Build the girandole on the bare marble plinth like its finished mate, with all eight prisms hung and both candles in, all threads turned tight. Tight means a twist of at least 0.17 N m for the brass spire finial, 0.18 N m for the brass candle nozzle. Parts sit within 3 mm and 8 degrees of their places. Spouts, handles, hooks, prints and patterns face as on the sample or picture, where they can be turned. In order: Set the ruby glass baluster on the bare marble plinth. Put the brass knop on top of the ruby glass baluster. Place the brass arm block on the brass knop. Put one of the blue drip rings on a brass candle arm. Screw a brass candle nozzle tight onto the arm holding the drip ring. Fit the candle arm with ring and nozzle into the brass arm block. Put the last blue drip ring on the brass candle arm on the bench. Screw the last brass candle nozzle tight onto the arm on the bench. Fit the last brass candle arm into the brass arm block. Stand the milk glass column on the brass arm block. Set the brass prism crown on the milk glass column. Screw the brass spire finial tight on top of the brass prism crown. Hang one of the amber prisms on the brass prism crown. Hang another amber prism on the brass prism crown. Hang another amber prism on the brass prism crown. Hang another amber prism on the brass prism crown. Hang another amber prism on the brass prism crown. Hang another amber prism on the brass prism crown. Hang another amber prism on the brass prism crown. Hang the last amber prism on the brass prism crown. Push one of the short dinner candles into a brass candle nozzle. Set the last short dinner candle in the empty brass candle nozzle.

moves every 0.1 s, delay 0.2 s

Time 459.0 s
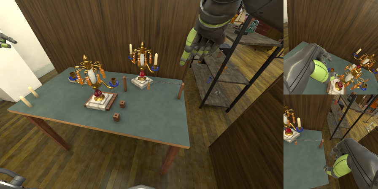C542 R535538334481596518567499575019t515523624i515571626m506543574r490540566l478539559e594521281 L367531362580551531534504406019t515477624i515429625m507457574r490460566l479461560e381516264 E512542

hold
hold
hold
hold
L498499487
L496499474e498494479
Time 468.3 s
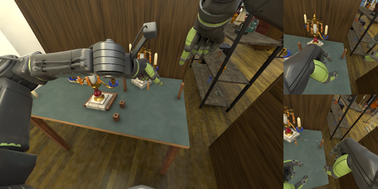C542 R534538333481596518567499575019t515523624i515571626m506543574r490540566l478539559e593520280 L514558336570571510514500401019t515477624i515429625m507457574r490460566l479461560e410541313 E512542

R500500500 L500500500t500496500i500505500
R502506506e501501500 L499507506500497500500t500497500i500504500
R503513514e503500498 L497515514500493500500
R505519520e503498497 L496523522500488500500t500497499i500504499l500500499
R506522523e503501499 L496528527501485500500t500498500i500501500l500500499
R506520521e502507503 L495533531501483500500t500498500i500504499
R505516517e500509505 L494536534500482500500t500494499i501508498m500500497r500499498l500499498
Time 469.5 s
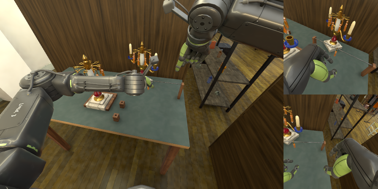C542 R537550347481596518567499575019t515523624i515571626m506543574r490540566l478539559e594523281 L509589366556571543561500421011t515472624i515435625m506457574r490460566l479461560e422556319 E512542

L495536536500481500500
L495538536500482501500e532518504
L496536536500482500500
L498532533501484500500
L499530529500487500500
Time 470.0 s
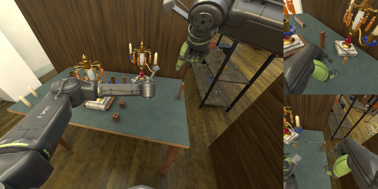C542 R537550347481596518567499575019t515523624i515571626m506543574r490540566l478539559e594523281 L505610387538571559584500446013t515473625i515434625m506457574r490460566l479461560e437567321 E512542

L502521524500492500500
L504514519501496500500
L503506511
hold
hold
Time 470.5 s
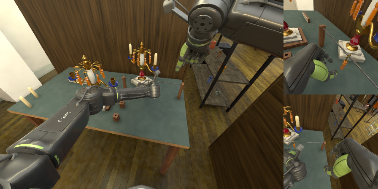C542 R537551347481596518567499575019t515523624i515571626m506543574r490540566l478539559e594523281 L505621399529571565591501458013t515473625i515434625m506457574r490460566l479461560e450574320 E512542

hold
L500499499
hold
R499499499
hold
R498499499
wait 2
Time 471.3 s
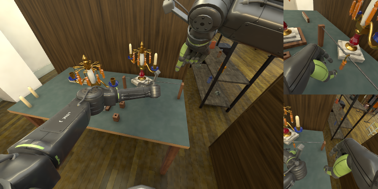C542 R537551347481596518567499575019t515523624i515571626m506543574r490540566l478539559e594523281 L506621399529571565591501458013t515473625i515434625m506457574r490460566l479461560e450574320 E512542

R500499499
L501500502
L503504508
L506508512
L507509514
L507507514
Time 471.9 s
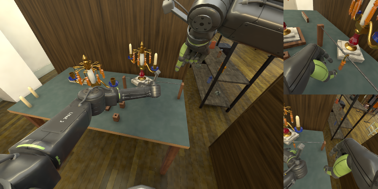C542 R537551347481596518567499575019t515523624i515571626m506543574r490540566l478539559e594523281 L507623402529571565591501458013t515473625i515434625m506457574r490460566l479461560e454575320 E512542

L506505512
L504503508
L501500503
hold
hold
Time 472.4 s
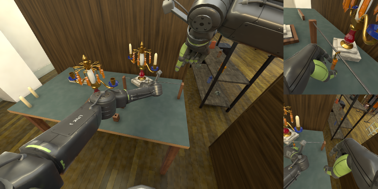C542 R537551347481596518567499575019t515523624i515571626m506543574r490540566l478539559e593523281 L510626408529571564591501458013t515473625i515434625m506457574r490460566l479461560e463577318 E512542

hold
hold
L499498499
L498498500
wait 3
Lt500494500i500505500
hold
Lt500494500i500505500
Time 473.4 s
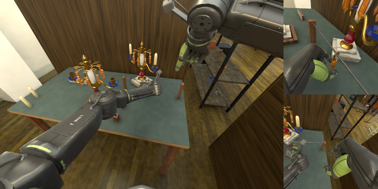C542 R537551347481596518567499575019t515523624i515571626m506543574r490540566l478539559e594523281 L509626409529571565591501458012t515473625i515434625m506457574r490460566l479461560e463577318 E512542

Lt500494500i501505500
Lt500497500i501505500
Lt500496498i500504498
Lt501492497i501508497m500500497r500500498l500500498
Lt501487496i502511496r500500497l501500497
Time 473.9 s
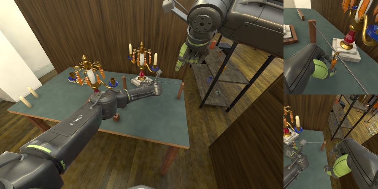C542 R537551347481596518567499575019t515523624i515571626m506543574r490540566l478539559e594523281 L509626409529571565591501458004t515467625i516440626m506457574r490460566l479461560e463577318 E512542

Lt501488496m500500497
Lt501488496m500500497r500500497l501499497
Lt501488496i501512496m500500497r500500497
Lm500500497l500500498
Li502512496m500500497r500500497l500500498
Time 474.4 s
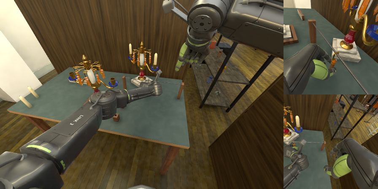C542 R537551347481596518567499575019t515523624i515571626m506543574r490540566l478539559e594523281 L509626409529571565591501458002t515465624i516440625m507456570r490460562l479460556e463577318 E512542

L500496498m500500497l500500498
L500492498m500500497r500499497l500499498e500493502
L499489497
L498490494m500500497l500499498
L497494490m500499498r499499499
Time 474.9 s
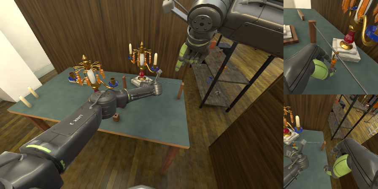C542 R537551347481596518567499575019t515523624i515571626m506543574r490540566l478539559e594523281 L510624408529570565591501458002t515465624i516440625m507456565r491460558l479460553e462574319 E512542

L497496488
L495495484
L494491478500502500500r500499499l500499500
L492481475500507500500
L489467474500513500500e455480505
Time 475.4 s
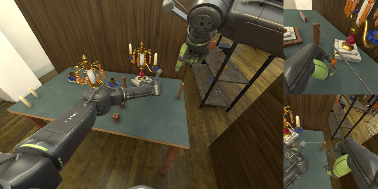C542 R537551347481596518567499575019t515523624i515571626m506543574r490540566l478539559e594523281 L508621402529571564591501458003t515465624i516440625m507455563r490459557l478459551e452574320 E512542

L487455475500517500500
L486449476500520500500
L487446476500521500500e450473493
L487446477500522500500e452470489
Re499500501 L488445478500522500500t502488497m500500499r500499499e455472485
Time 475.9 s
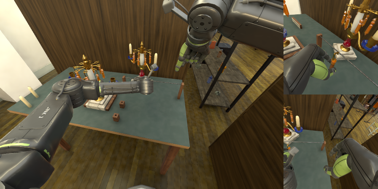C542 R537550347481596518567499575019t515523624i515571626m506543574r490540566l478539559e594523281 L503601388546570554576501434003t515465624i516440625m507455563r490458556l478458551e426561320 E512542

L488445478500522500500e460477483
L488445479500522500500e464476481
L488446479500522500500
L488445479500522500500
L489445479500522500500
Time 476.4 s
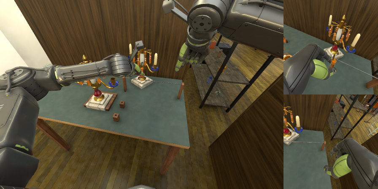C542 R537551347481596518567499575019t515523624i515571626m506543574r490540566l478539559e594523281 L497572376564570532543501410003t515465624i516440625m507455562r490457556l478458551e404547310 E512542

L489445480500522500500
L490446480500521500500
L490447480500521500500
L491452481500520500500e498487495
L493459483500517500500
